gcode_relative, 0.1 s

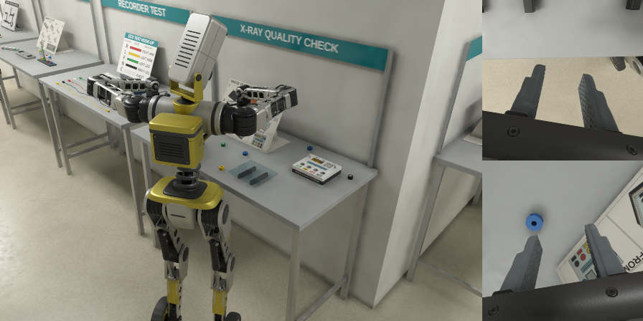R 489 -100 108, 0 0 -100, 95 31 0, 48. L 440 355 115, 0 0 -100, -69 -72 0, 38. Base. Camera -1293 -584 984, 84 23 -49, 27 -96 0

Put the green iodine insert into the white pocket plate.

T1 G91 G1 X5.8 Y26.3 Z-6.5 A-0.1 B-0.1 C3.1 S47.9
